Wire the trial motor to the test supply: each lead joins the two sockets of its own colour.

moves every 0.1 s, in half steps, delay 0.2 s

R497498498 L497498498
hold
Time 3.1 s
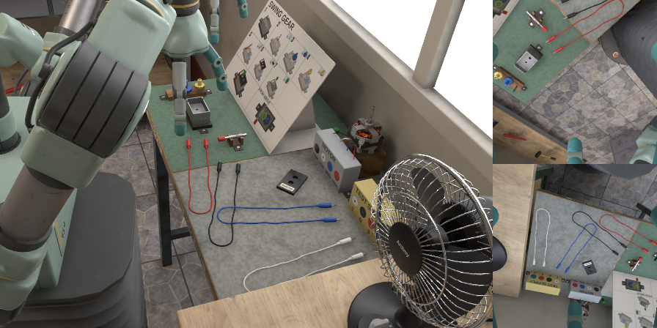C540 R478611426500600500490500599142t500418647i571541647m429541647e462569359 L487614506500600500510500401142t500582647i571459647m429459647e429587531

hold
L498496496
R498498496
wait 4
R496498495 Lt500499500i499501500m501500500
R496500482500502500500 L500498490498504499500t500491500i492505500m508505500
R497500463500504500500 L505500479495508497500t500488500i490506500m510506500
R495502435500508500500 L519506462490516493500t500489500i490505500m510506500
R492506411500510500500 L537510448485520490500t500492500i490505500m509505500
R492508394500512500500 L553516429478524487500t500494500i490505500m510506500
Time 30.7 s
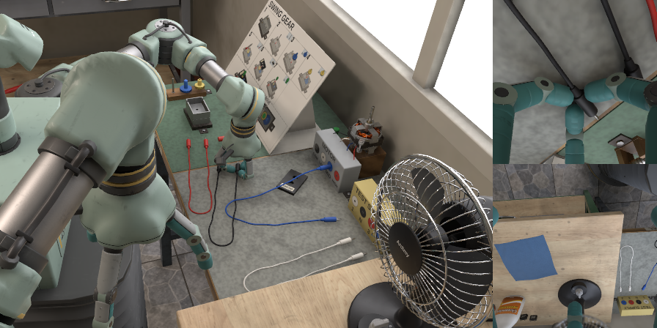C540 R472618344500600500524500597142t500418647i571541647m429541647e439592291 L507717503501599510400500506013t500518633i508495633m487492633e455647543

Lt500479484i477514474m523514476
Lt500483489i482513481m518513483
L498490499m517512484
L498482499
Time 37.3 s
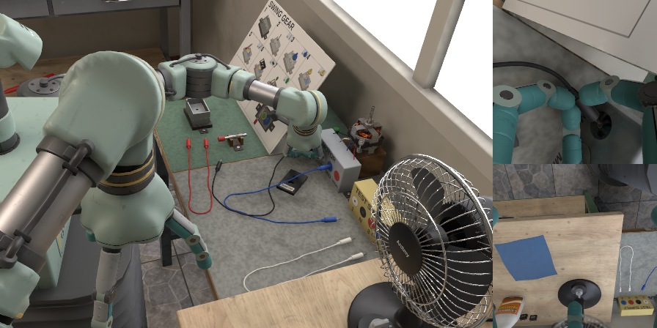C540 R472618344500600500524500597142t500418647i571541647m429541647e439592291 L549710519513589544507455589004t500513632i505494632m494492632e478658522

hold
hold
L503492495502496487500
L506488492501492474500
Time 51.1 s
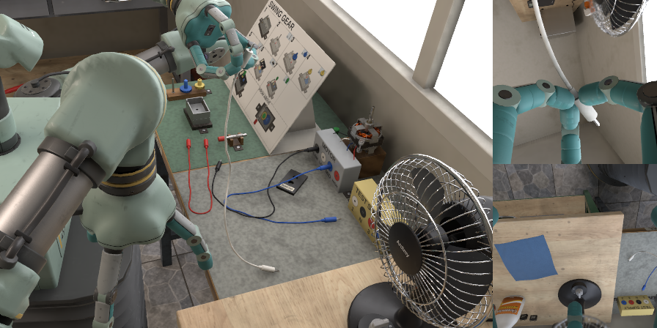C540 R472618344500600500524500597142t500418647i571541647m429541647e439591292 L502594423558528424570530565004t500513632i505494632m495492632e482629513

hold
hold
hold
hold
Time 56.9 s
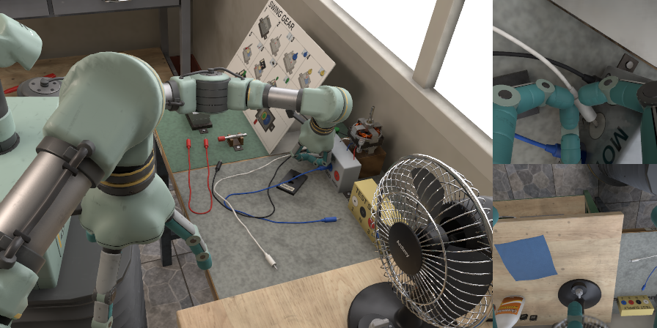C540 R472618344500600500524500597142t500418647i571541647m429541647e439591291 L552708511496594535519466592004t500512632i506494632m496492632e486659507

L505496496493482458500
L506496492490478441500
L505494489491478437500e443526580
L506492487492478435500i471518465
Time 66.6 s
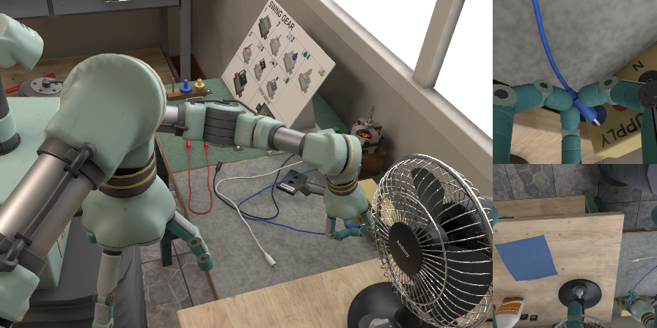C540 R473618343500600500524500597142t500418647i571541647m429541647e439591291 L569705442530595504497497600005t500512631i507493631m495492631e494662480

Lt500480485i478516475m521517475
Lt500482488i481514480m518515480
hold
hold
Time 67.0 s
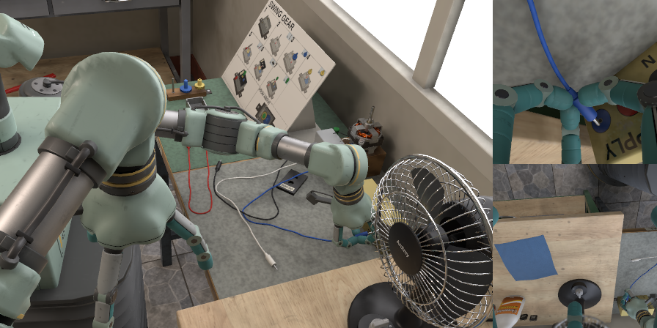C540 R472618344500600500524500597142t500418647i571541647m429541647e439591291 L573709441532594504498496600005t500512631i507493631m495492632e494664476

L506504502
L513508502498498499500
L516510502
L512506504
L509504504500498500500
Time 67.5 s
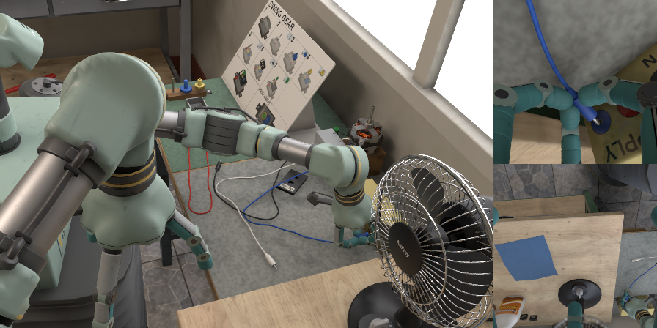C540 R472618344500600500524500597142t500418647i571541647m429541647e439591291 L574710441533594504498496600005t500512632i507493631m495492632e495664474

L506502502
L504500501
L504498501
L503498502
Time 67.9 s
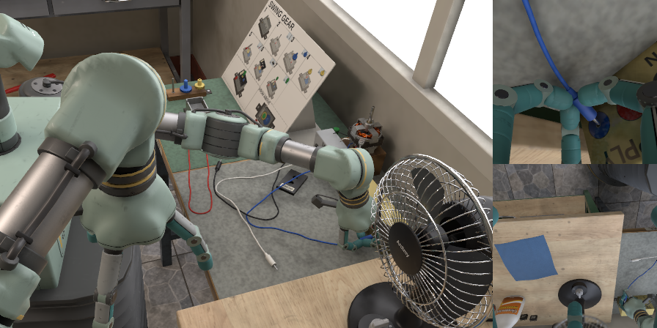C540 R472618344500600500524500597142t500418647i571541647m429541647e439591291 L577711441532594504497496600005t500512632i507493631m495492632e495663471

L505498503
hold
Lt500481485i478516476m520517476
Lt500479483i476517472m522518472
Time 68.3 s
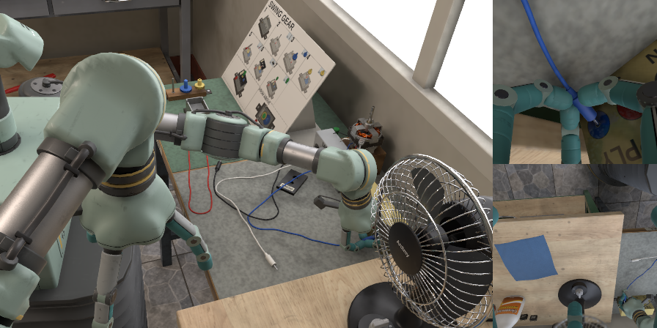C540 R472618344500600500524500597142t500418647i571541647m429541647e439591291 L578712441532594505497496600005t500512632i507493631m495492632e495662469

Lt500477481i474518468m523519468
hold
hold
L502492504501494491500
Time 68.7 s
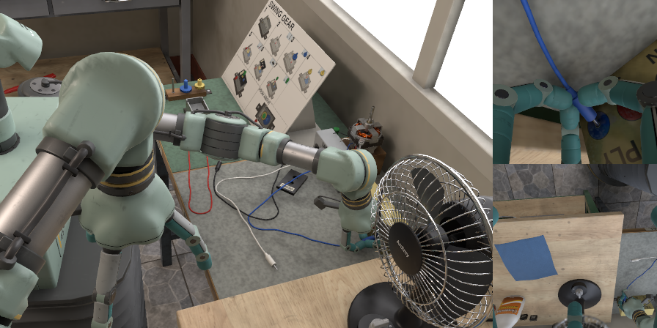C540 R472618344500600500524500597142t500418647i571541647m429541647e439591291 L578712441533594505497496600005t500512631i507493631m496492632e495662469

L504490501502488484500
L504486501503482475500
L504482498504480473500
L503480500505480472500
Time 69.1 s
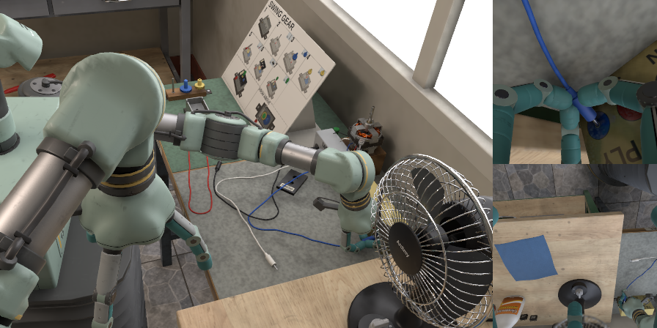C540 R472618344500600500524500597142t500418647i571541647m429541647e439591291 L578712441535593506494496600005t500512631i507493632m496492632e495664470

L504476498505480472500
L504474498508482471500t500476480m523519468
L506472499508482471500
L508474503507484476500
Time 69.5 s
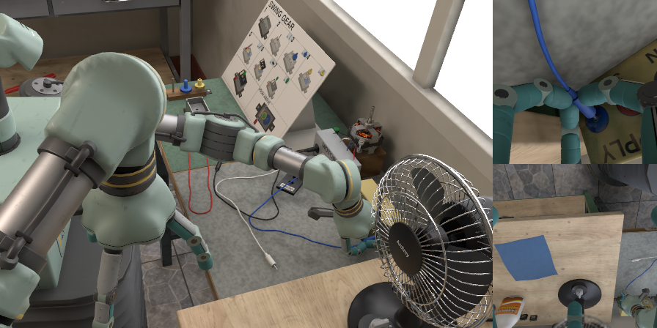C540 R472618344500600500524500597142t500418647i571541647m429541647e439591291 L579711441546588512484495599005t500512632i507493632m496492632e494667474

L509478504507486480500
L513484506505486486500t500474477i472518467m523520467
L513486509505488489500
L516490512504488491500
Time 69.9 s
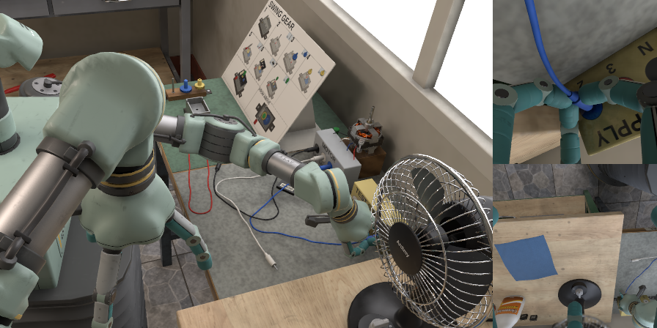C540 R472618344500600500524500597142t500418647i571541647m429541647e439591291 L579709440556580520473494596005t500513633i508493632m497492632e494669475

L520490514504492491500
L521492515503494492500
L523492516
hold
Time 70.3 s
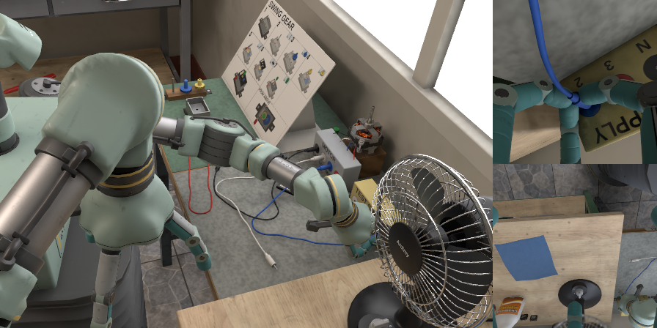C540 R472618343500600500524500597142t500418647i571541647m429541647e439591291 L581708440558577526467494594005t500513633i508494632m498492632e494669472

hold
hold
hold
L511494513t500485490i483511486m513512485
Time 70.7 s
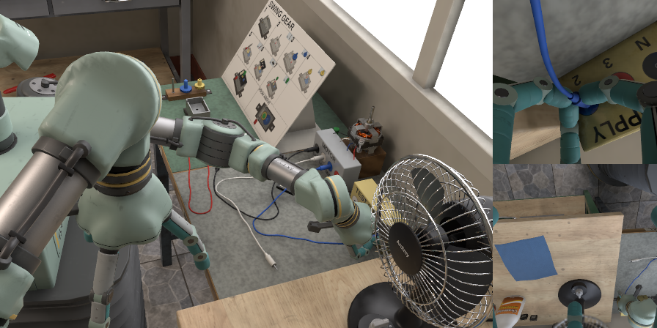C540 R472618344500600500524500597142t500418647i571541647m429541647e439591292 L581708441559577526466494594005t500513633i508494632m498492632e494669471

L505494511503500495500t500499500i499501500m501500500
L500494510503500492500t500502500i500500501m499499500
L497496508t500503500i501499500m497499500
L493498507503498492500t500503499i501499500m496499499
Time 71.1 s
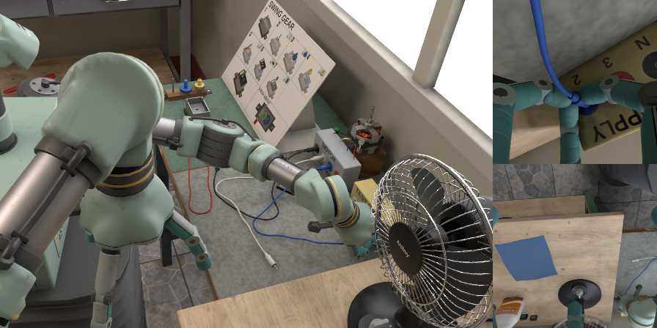C540 R472618344500600500524500597142t500418647i571541647m429541647e440591292 L581708441559576526466494594006t500514633i509494632m498492632e494669471

L489496505503498492500t500500499i499501499m499500499
L484484501t500507500i507497500m486495501
L480472498502500497500t500509500i512495500m481493501
L472462495t500507500i512495500m480494500
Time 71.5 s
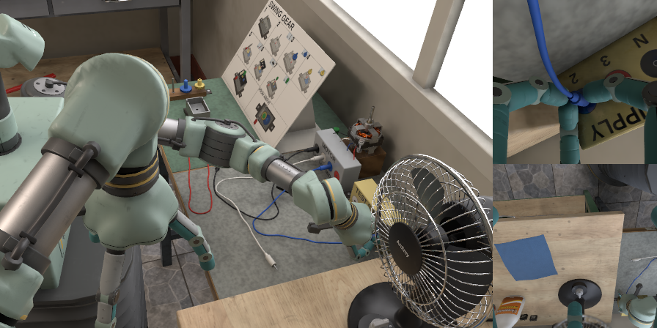C540 R473618344499600500524500597142t500418647i571541647m429541647e439591292 L582708441562573528465494593012t500517633i511492632m496490631e494670473

L466456493i506498500m486497500
L451446497497498500500i501500500m496502500
L434438507492492501500m502503500
L417444537483482503500m504503501
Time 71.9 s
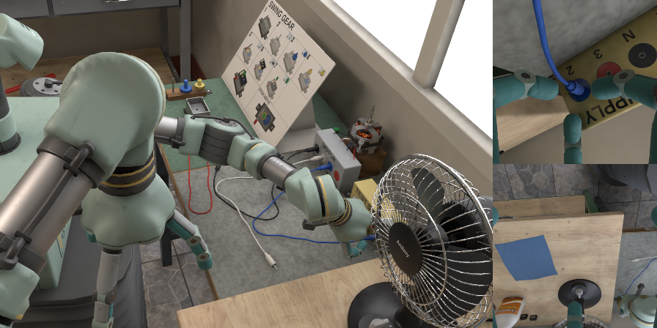C540 R472618344500600500524500597142t500418647i571541647m429541647e439591291 L578703440563572529465493593037t500525633i522487632m476484632e493670475

L405458568477474505500
L401476591471466506500e476510599
L397486603470462508500e470496614
L399488607469458510500e467478619
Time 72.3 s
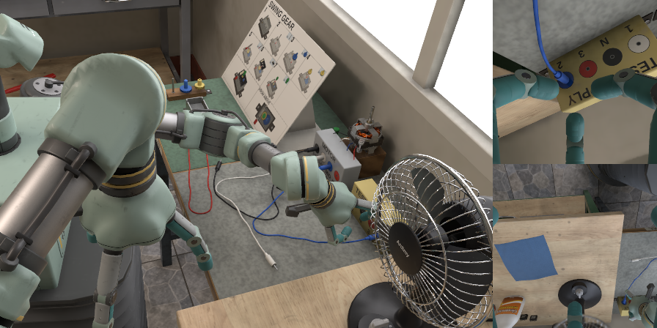C540 R472618344500600500524500597142t500418647i571541647m429541647e439591291 L566695444560575528458500591034t500525633i521488632m478487633e492670483

L398488609469458510500e460450629
L398490609469456510500e452438630
L395490609470456511500e442434630
L395492609472454512500e433446622
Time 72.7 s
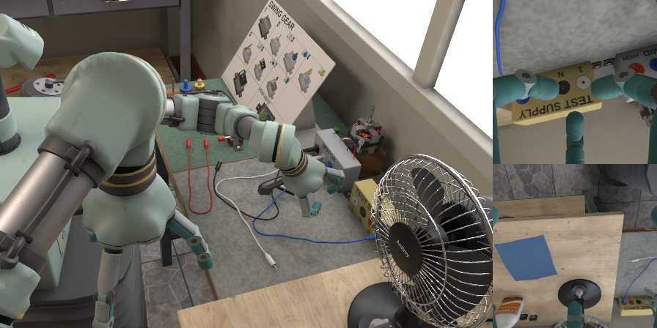C540 R472618344500600500524500597142t500418647i571541647m429541647e439591291 L550693460551582526440513579033t500525633i521488632m479488633e487668502

L395492609474454513500e426456611
L396492608475454511500
L397492606475452511500
L397492606477452511500
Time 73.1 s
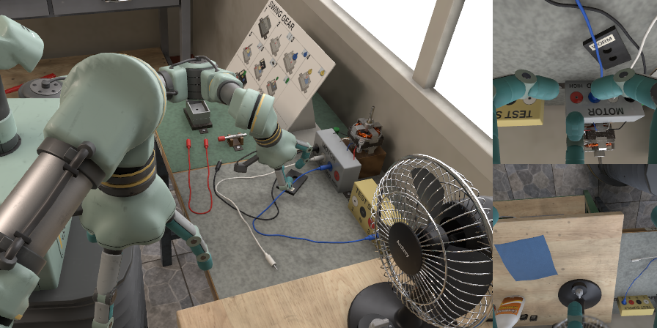C540 R472618344500600500525500597142t500418647i571541647m429541647e439592292 L534692478541588524422520560033t500525633i521488632m479488633e477659523

L399492607479452512500
L399490607482452512500
L399492607482452512500e390482572
L400500603482452514500
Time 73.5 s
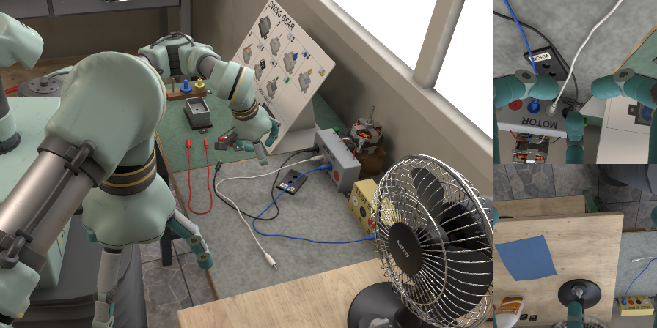C540 R472618344500600500524500597142t500418647i571541647m429541647e439591291 L517691495530593521409522534033t500525633i521488632m479488633e461652539

L402510600484454516500
L411530591484456518500
L420548581486462520500
L432564567488468521500
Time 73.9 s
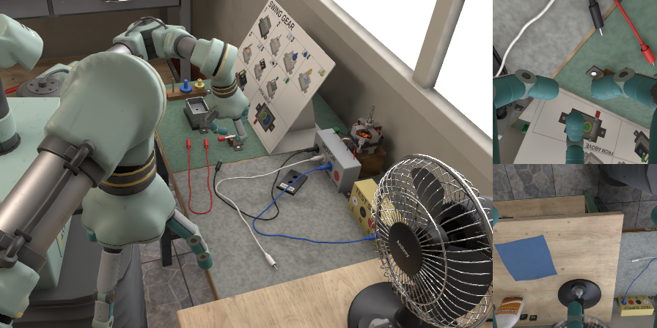C540 R472618344500600500524500597142t500418647i571541647m429541647e439592292 L503691510520596519402518510033t500525633i521488632m479488633e442650550

L443572555489474519500
L457564540491480516500
L470552528495486511500
L482530514497492508500
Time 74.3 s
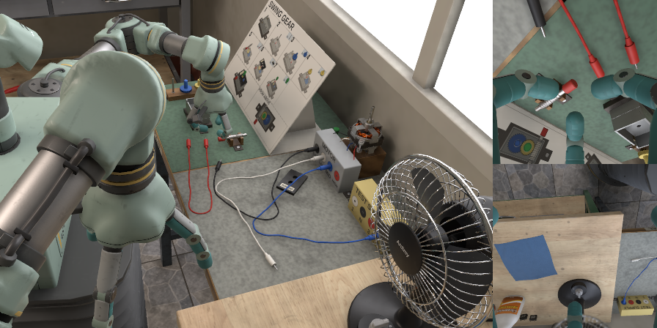C540 R472618344500600500524500597142t500418647i571541647m429541647e439591292 L489700524504599513401506486033t500525633i521488632m479488633e429652555

hold
hold
hold
hold
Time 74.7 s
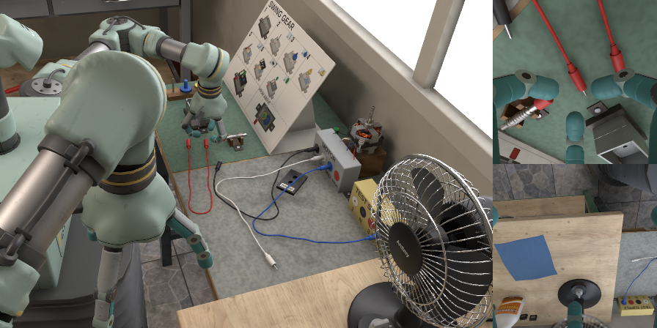C540 R472618344500600500524500597142t500418647i571541647m429541647e439591292 L485707528498599510402500480033t500525633i521488632m479488633e425653556

hold
hold
L500496497
hold
L500496497
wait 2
L501512498500498500500
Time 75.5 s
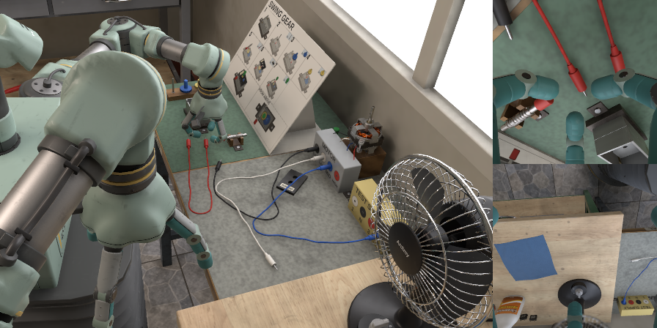C540 R472618344500600500524500597142t500418647i571541647m429541647e439591292 L485707527498599510402500480033t500525633i521488632m479488633e425653556

L501528498500496500500
L501542498
L501546498500496500500
L501538498
L498526499
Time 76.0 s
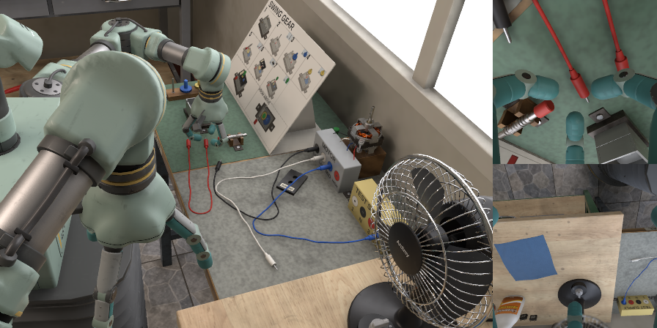C540 R472618344500600500524500597142t500418647i571541647m429541647e439591292 L485711527497599510402499478033t500525633i521488632m479488633e426655556

L498512499501500498500
hold
hold
Lt500497500i497502501m504502500
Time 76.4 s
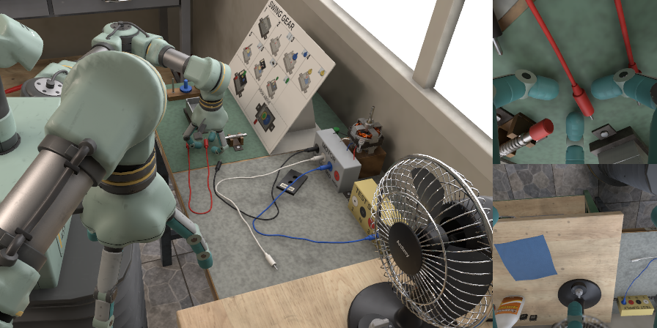C540 R472618344500600500524500597142t500418647i571541647m429541647e439591292 L485717527497599510403499477033t500525633i521488632m479488633e426657556

Lt500496500i496502501m505503500
Lt500496500
Lt500496500i495502500m505503500
Lt500496500i495503500m505503500
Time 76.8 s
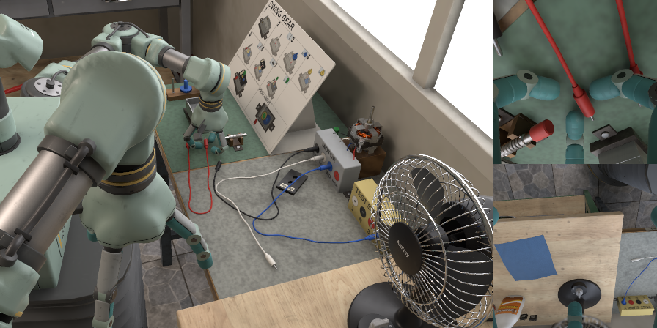C540 R472618344500600500524500597142t500418647i571541647m429541647e439591292 L486717527498599510403500477028t500522633i520489633m481489633e426657556

Lt500496500i495503500m505503500
Lt500496500i495503500m505503500
Lt500501499i495503499m505503499
Li495503499m505504499
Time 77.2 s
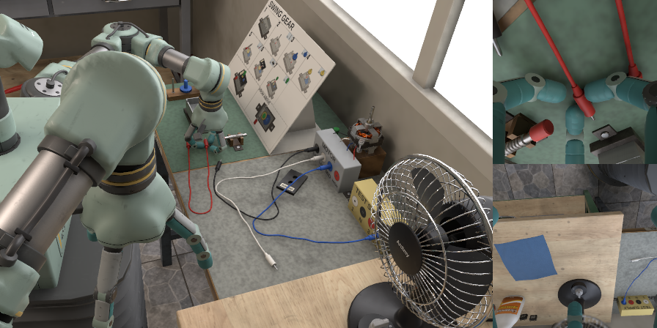C540 R472618344500600500524500597142t500418647i571541647m429541647e439591292 L486717527498599510403500477018t500518633i514492633m486492633e426657556

Li495503500m505504499
Li496502500m505503499
Li496502500m500501499
Lt500498500i499500499m501501499
